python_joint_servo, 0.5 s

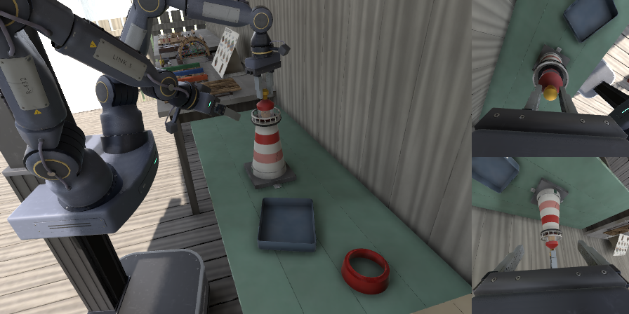R joints -11 15 15 130 -28 -4 -2, 426 7 335, 53 59 -61, -74 67 0, 110. L joints -32 45 -38 69 6 73 129, 565 160 326, 1 0 -100, -79 -61 -1, 34. Torso joints 536. Base. Camera 504 -783 661, -5 85 -52, 99 0 -10
right.servo_j([-0.188, 0.270, 0.258, 2.261, -0.490, -0.063, -0.037])
right.gripper.move(0.110)
left.servo_j([-0.560, 0.778, -0.663, 1.210, 0.099, 1.282, 2.251])
left.gripper.move(0.034)
torso.move(0.536)
base.move(0.000, 0.000, 0.000)

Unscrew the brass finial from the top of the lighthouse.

left.servo_j([-0.425, 0.724, -0.406, 1.208, -0.083, 1.285, 1.250])
